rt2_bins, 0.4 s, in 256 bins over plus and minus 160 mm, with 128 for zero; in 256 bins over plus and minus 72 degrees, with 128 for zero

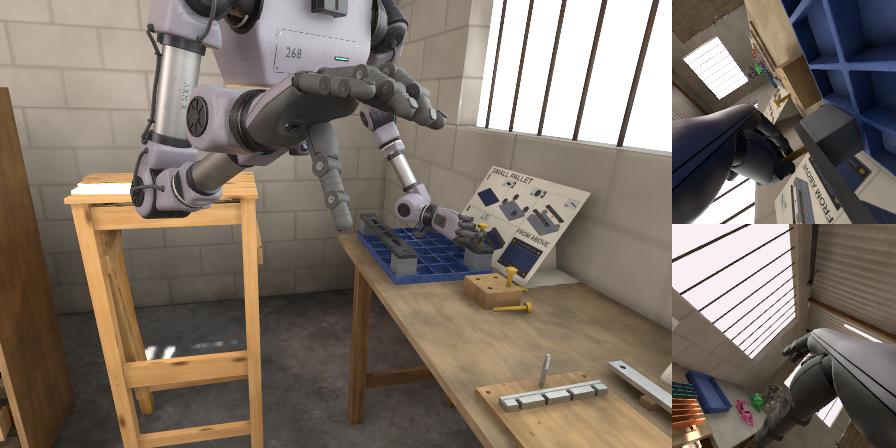R 484 -289 425, 83 -6 -56, 56 16 81, 96, tips 15 -12 123, 26 105 124, 5 106 125, -16 106 122, -40 102 103. L 226 496 119, 70 70 -14, -70 71 5, 4, tips 15 -38 124, 21 -57 126, 5 -56 125, -12 -42 56, -28 -39 52. Base. Camera 690 -540 482, -68 67 -31, 69 72 3

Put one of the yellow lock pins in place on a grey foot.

0 128 128 128 128 128 128 0 128 128 128 128 128 128 128 128 128 128 128 128 128 128 128 128 128 119 128 128 128 255 128 128 128 128 128 128 128 128 128 128 128 128 128 128 128 128 128 128
